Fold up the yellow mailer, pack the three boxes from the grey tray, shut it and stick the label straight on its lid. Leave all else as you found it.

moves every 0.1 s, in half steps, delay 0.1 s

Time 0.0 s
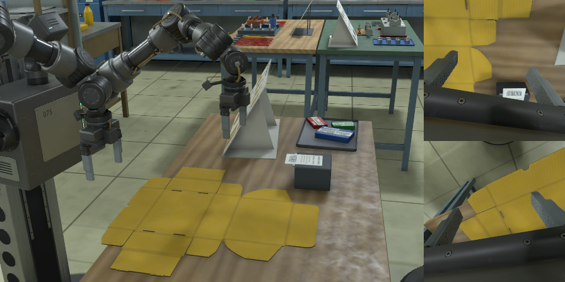C522 R424637555500600500545500589110e380534520 L514632606500600500545500589110e475557655

hold
R500496500 L500496500
R500490500e500490500 L500490500e500490500
R500478500e500478500 L500478500e500478500
R500466500e503464499 L500466500e502464501
R499456502e501456498 L499456502e502456501
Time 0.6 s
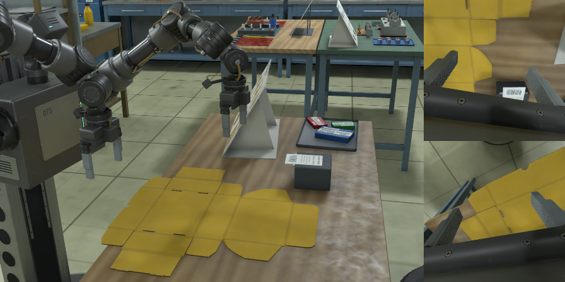C522 R424635555500600500545500589110e380531520 L514629606500600500545500589110e475553655

R500448500e497450501 L500446500e498450499
R498442499e493448500 L500440500e495448497
R498442499e493450500 L500442500e495448497
R500446500e496450499 L497448501e498450499
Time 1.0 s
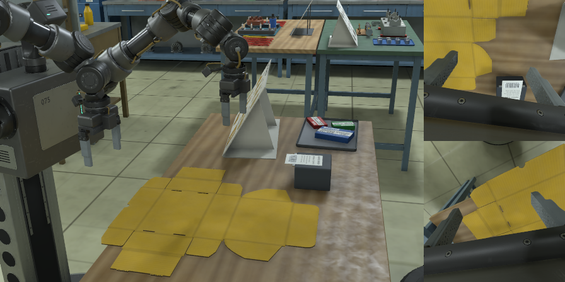C522 R424625555500600500545500589110e379521520 L514619606500600500545500589110e474543655

R500454500e502454501 L498454499e502454501
R502456501e502454501 L500456500e502454501
R500454500e500454500 L502454501e500454500
R500452500e500454500 L500454500e500452500
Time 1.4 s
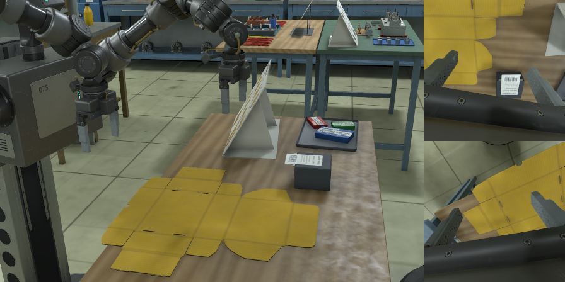C522 R424615555500600500545500589110e379512520 L514610606500600500545500589110e474535655

R498452499e500452500 L498450499e500452500
R499452502e500452500 L498450499e500452500
R500454500e500452500 L500452500e500452500
R500452500e500452500 L502454501e500452500
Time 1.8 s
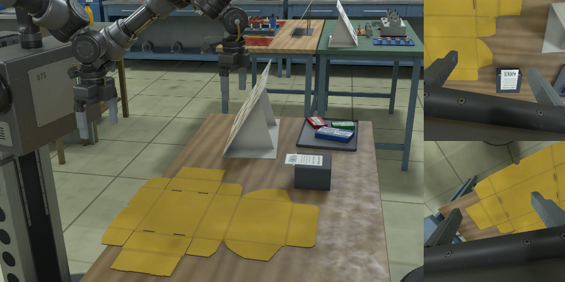C522 R424606555500600500545500589110e379503520 L514600606500600500545500589110e474525655

R500452500e500452500 L500454500e500452500
R500452500e500454500 L500452500e500454500
R500456500e500454500 L498454499e500454500
R500454500e500454500 L500454500e500454500
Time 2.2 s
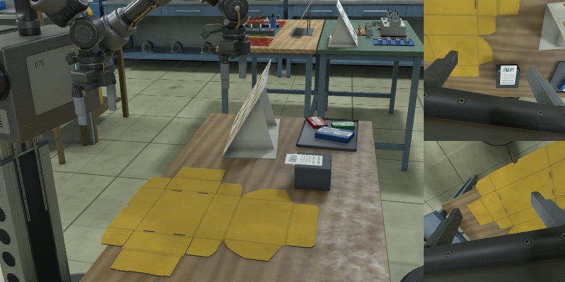C522 R424598555500600500545500589110e379496520 L514592606500600500545500589110e474519655

R500454500e500454500 L500454500e502454501
R499454502e501454498 L499454502e502454501
R500454500e500454500 L499454502e502454501
R500458500e503454499 L500458500e502454501
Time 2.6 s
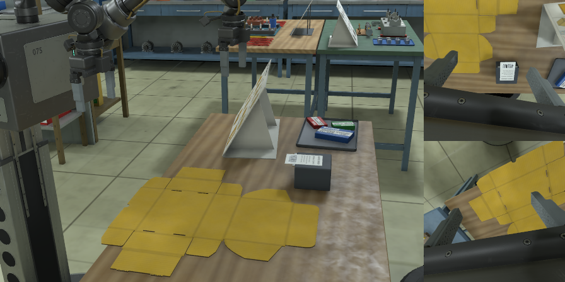C522 R424589555500600500545500589110e379488520 L514584606500600500545500589110e474510655

R500464500e507456500 L500464500e505458503
R497476501e508468498 L500476500e505470503
R500488500
hold
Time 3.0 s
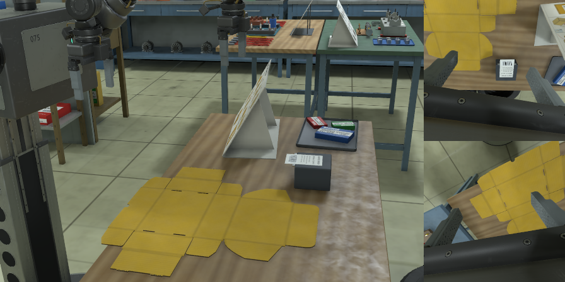C522 R424582555500600500545500589110e380479520 L514576606500600500545500589110e475502655

hold
hold
hold
R501516503500532500497e522520481 L491518489500520500497
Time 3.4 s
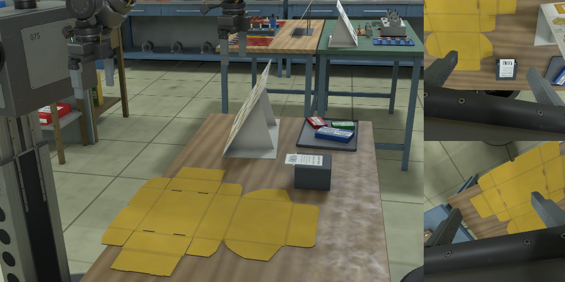C522 R424582555500600500545500589110e380479520 L514576606500600500545500589110e475502655

R504536505500562500494e540532479 L485538476500540500494
R506550506500582500500e548534486 L482552466500554500500
R508550506500584500497e543526500 L483552465500556500494
R507548507500584500500e541524503 L481552468500556500500
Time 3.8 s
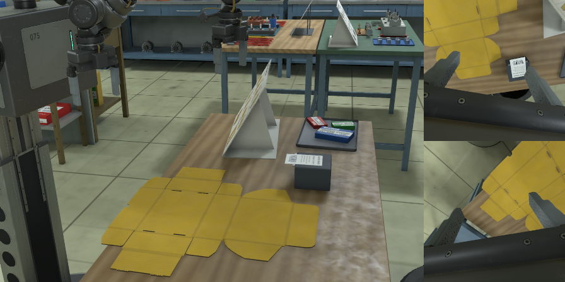C522 R425589556500600500576500565101e386484517 L512583601500600500566500575100e476504654

R505546511500586500496 L477552470500554500497
R505546511500584500500 L479550470500554500500
R504546508500584500497 L481552468500554500497e513532480
R506548506500584500500 L482554466500556500500
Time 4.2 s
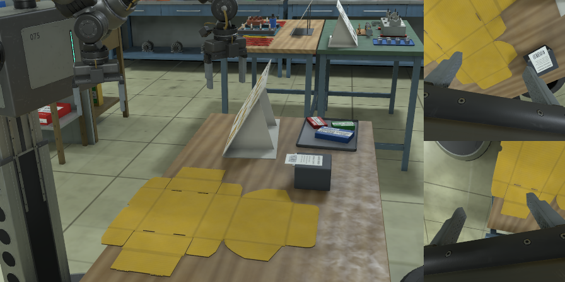C522 R426598558499600500599501515094e394489517 L508593595500600500589500546094e477507649

R506548506500584500497e538528508 L482554466499554502497
R507548507498586499500e538528511 L479552467499554502500
R506548509499586497497e538530511 L478550468498554499497e508530474
R506548509499584497500e537534506 L478550468498554499500e511538476
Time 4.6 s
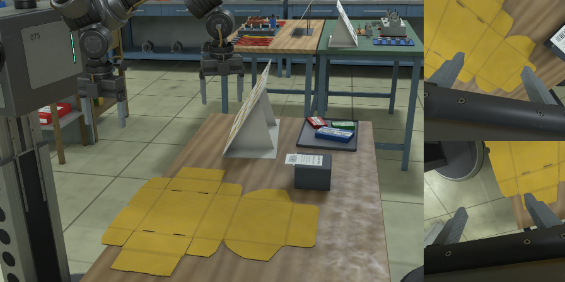C522 R428609559500600500588500453088e403496519 L504605588500600500600500507088e479514643

R504548508500584500497e537536506 L479552467500556500497e511540473
R506548506500586500500e536538507 L482554466500556500500
R507548507500586500497e534538506 L482552466500554500497
R507548507500586500500e534540506 L481552468500554500500
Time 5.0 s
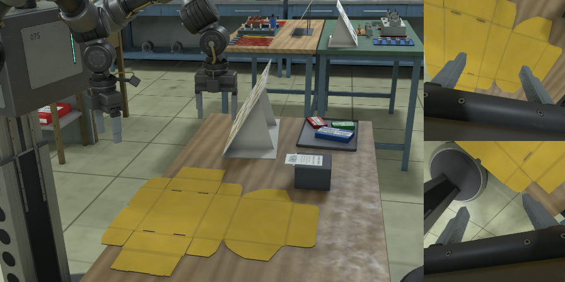C522 R429618560500600500550500413082e411504521 L500615582500600500596500471082e480521637

R504548508500584500497e533540508 L481552468498554499497e502538468
R504548508500584500500e532540507 L481552468498556499500e501540469
R506548509500584500497e532542507 L481552468500554500496e498540467
R507548507498586499500e530544506 L481552468500554500500e496540466
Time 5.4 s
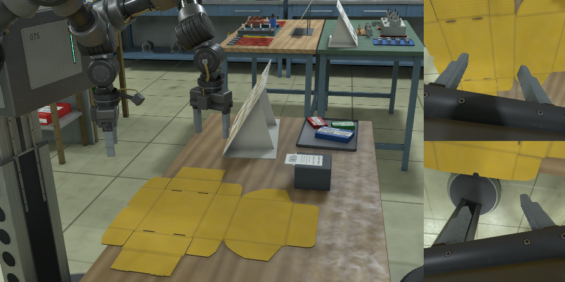C522 R430627562499600500497500400076e417511522 L496625576500600500579500439075e480528630

R506548506498586499496e530546506 L479552467500554500500e494542465
R506548506501584498500e527554496 L479552467500554500500e491542467
R507548507501584498497e526566483 L481552468498556499494e491546467
R504548508500586500500e523570487 L481554468500556500500e489544466
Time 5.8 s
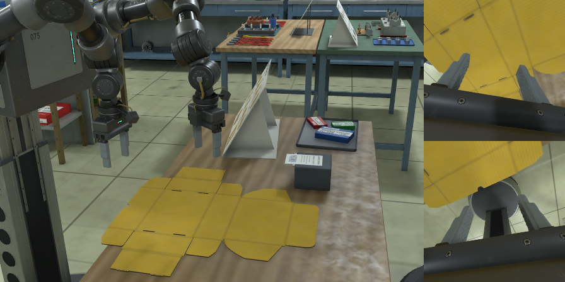C522 R431637563500600500444500417069e422522521 L492635569500600500552500414069e478536623

R506548509500584500497e522560496 L481552468500554500497e489546466
R506548509500584500500 L481552468500554500500e488550468
R504548508500584500497 L479552467498554499497e488552471
R504548508500586500500 L479552467498556499500e483554467
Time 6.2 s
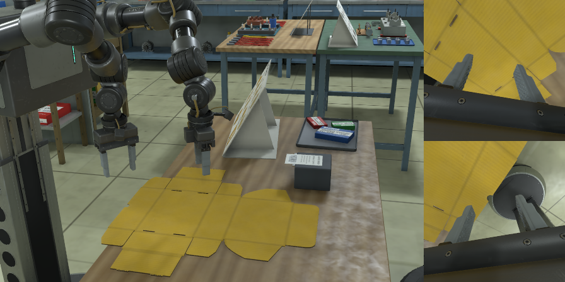C522 R432645564500600500411500454063e425530521 L489644564500600500522500403063e477543618

R507546507500584500497 L481550468498554499497e482550469
R507550507500584500500 L479552467500554500500e476558467
R507552507498580499500 L482556469500552500500e476562467
R504566505498554492500e508586496 L487570479500536500500e478574476
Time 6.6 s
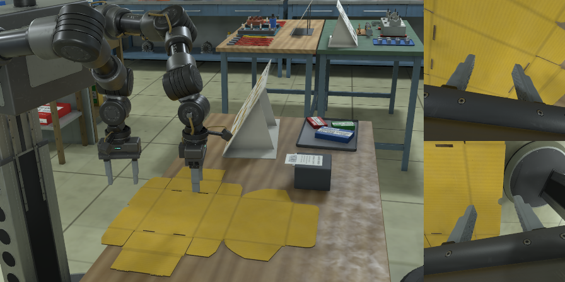C522 R434654566500600500400500507060e428540521 L485654558500600500487500401060e473553612

R506572502496524485500e506590494 L497574491e482574488
R501556498496504488500 L498558499
R501528498 L500528500
R500502500499500497500
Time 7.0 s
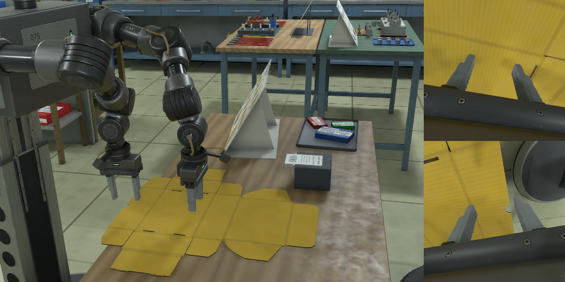C522 R435666566506600498403507525060e430556521 L485666556500600500475500403060e469567608

hold
hold
hold
R500518500e497528491 L500518500
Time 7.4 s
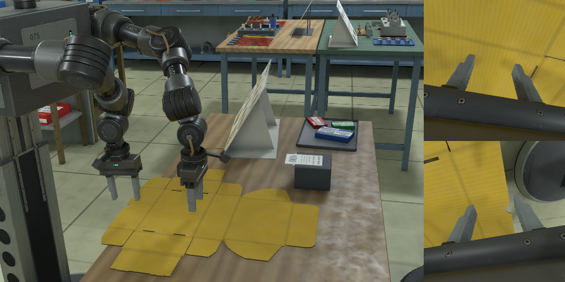C522 R434666566507600498403507525060e430556521 L484666556500600500476500403060e469567608

R500536500e493554486 L497534501e491532496
R499548502e493564488 L496548502e488548497
R500546500e497550498 L497546501e488546497
R501536503e499532502 L500538500
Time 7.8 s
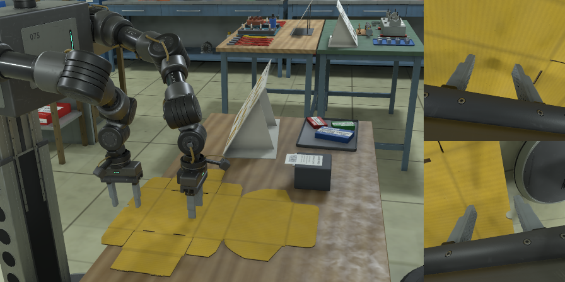C522 R434672566507600498403507525060e429564519 L484673556500600500476500403060e468572608

R499526502 L500530500
R501512503 L500516500
hold
hold
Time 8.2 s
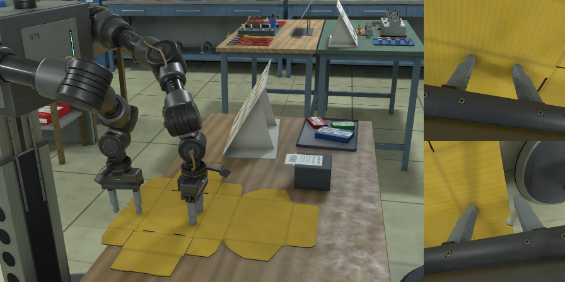C522 R434677566507600498403507525060e428569520 L484677556500600500476500403060e466577607

L497506501500502500500
R501500498
hold
L499506502500500500500
hold
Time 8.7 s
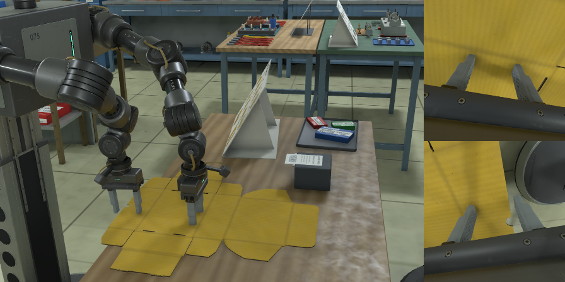C522 R434677566507600498403507525060e428569520 L484677556500600500475500403060e466577607

hold
R506502499 L498508499
R511502495 L498510499
R515502496
R516502494
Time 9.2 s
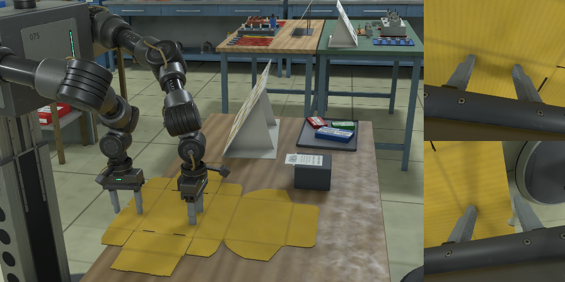C522 R435677566507600498403507525060e428569520 L484677556500600500475500403060e466577607

R512500496
hold
R508494498
R508486498
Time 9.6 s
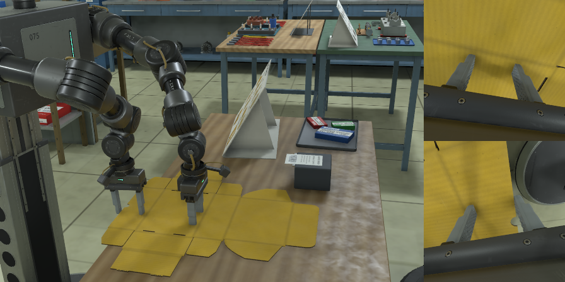C522 R436677566506600498403507524061e428569519 L484677556501600500475500403060e466577607

R509476497
R512468496
R515462496
R521460494 L496512499
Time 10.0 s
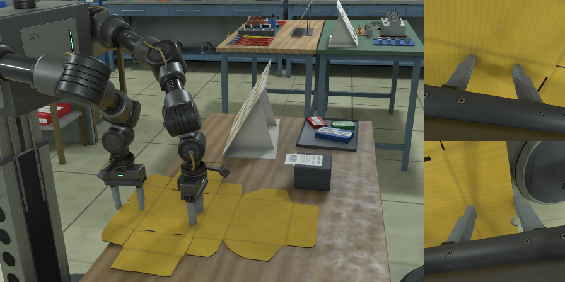C522 R437671565506600498403506524061e428564519 L484677556501600500475500403060e466577607

R524462492
R524468492
R506482499500502493500e503476499
R482502505498502489500e504500508
